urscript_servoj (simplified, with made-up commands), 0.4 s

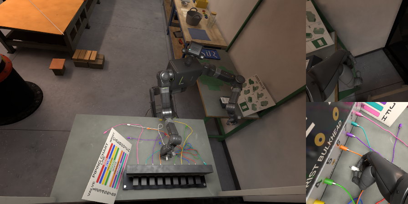R joints 45 4 15 72 -23 -100 103, 596 -373 892, 48 24 -84, -36 -82 -44, 2, tips 19 34 106, 19 57 108, 6 46 62, -10 43 55, -23 42 50. L joints 90 50 -100 101 52 -86 138, 545 306 963, 31 -20 -93, -25 -96 12, 14, tips 17 -27 106, 17 -68 108, 6 -44 74, -10 -41 66, -21 -39 60. Torso joints 332. Base. Camera 740 -747 2057, -48 33 -81, 37 92 15
right: servoj([0.7800, 0.0615, 0.2573, 1.2511, -0.3970, -1.7383, 1.8021])
right: rq_move(249)
right: set_thumb([0.019, 0.034, 0.106])
right: set_index([0.019, 0.057, 0.108])
right: set_middle([0.006, 0.046, 0.062])
right: set_ring([-0.010, 0.043, 0.055])
right: set_little([-0.023, 0.042, 0.050])
left: servoj([1.5759, 0.8805, -1.7419, 1.7572, 0.9149, -1.4995, 2.4135])
left: rq_move(218)
left: set_thumb([0.017, -0.027, 0.106])
left: set_index([0.017, -0.068, 0.108])
left: set_middle([0.006, -0.044, 0.074])
left: set_ring([-0.010, -0.041, 0.066])
left: set_little([-0.021, -0.039, 0.060])
set_torso([0.332])
set_base([0.000, 0.000, 0.0000])

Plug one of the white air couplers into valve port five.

right: servoj([0.8019, 0.0668, 0.2571, 1.2088, -0.3979, -1.7192, 1.8087])
right: rq_move(255)
right: set_thumb([0.019, 0.040, 0.104])
right: set_index([0.020, 0.050, 0.104])
right: set_ring([-0.011, 0.043, 0.055])
right: set_little([-0.022, 0.041, 0.050])
left: servoj([1.5756, 0.8798, -1.7419, 1.7561, 0.9150, -1.4992, 2.4132])
left: rq_move(217)
left: set_thumb([0.017, -0.026, 0.106])
left: set_middle([0.006, -0.044, 0.073])
left: set_ring([-0.010, -0.040, 0.065])
left: set_little([-0.021, -0.039, 0.059])
set_base([0.000, 0.000, 0.0001])
